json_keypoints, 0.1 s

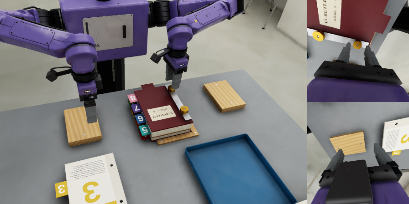R 470 -143 136, 0 0 -100, 100 -1 0, 94. L 389 178 113, -1 0 -100, -100 -6 1, 43. Base. Camera 1090 -183 726, -68 28 -68, 33 94 6
{"right": {"points": [470.1, -143.1, 256.0, 413.1, -142.6, 136.0, 527.1, -143.4, 136.0]}, "left": {"points": [390.2, 177.5, 232.8, 357.7, 175.9, 113.0, 421.0, 179.7, 112.6]}, "base": [0.0, 0.0, 0.000]}

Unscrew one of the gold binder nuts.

{"right": {"points": [469.9, -143.2, 256.0, 413.1, -142.6, 136.0, 527.1, -143.4, 136.1]}, "left": {"points": [391.2, 177.9, 220.7, 358.8, 175.8, 100.9, 422.0, 180.7, 100.5]}}
